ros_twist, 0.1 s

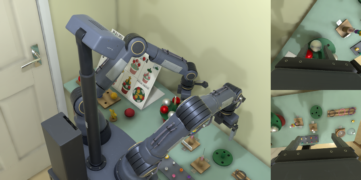R 445 -278 280, 0 0 -100, -2 -100 0, 110. L 547 15 138, 0 0 -100, -78 -62 0, 55. Base. Camera -499 -785 1497, 47 54 -70, 76 -65 2

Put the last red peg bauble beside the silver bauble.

right_twist: {linear: {x: 0.000, y: 0.000, z: 0.000}, angular: {x: 0.00, y: 0.00, z: 0.00}}
right_gripper: {position: 0.110}
left_twist: {linear: {x: -0.032, y: 0.023, z: 0.172}, angular: {x: 0.02, y: -0.03, z: 0.04}}
left_gripper: {position: 0.055}
cmd_vel: {linear: {x: 0.000, y: 0.000}, angular: {z: 0.00}}
